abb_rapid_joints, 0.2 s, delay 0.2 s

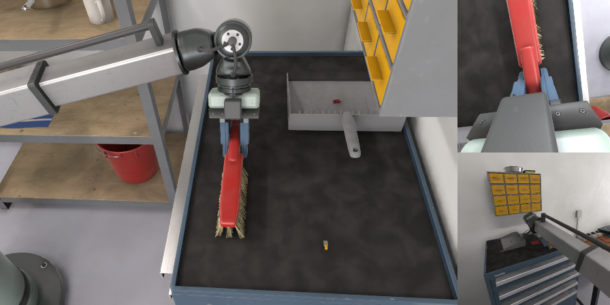R joints -52 102 227 249 -26 -104 92, 699 692 40, 31 -30 -90, -71 -71 0, 26. Camera 1136 344 644, -54 41 -74, 65 76 -6
MoveAbsJ [-52.5,101.6,226.9,249.0,-26.1,-103.5,91.8], vmax, fine, tool0;
g_MoveTo 26.1;

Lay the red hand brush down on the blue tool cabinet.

MoveAbsJ [-52.5,101.6,227.3,249.4,-26.0,-103.7,91.8], vmax, fine, tool0;
g_MoveTo 48.1;
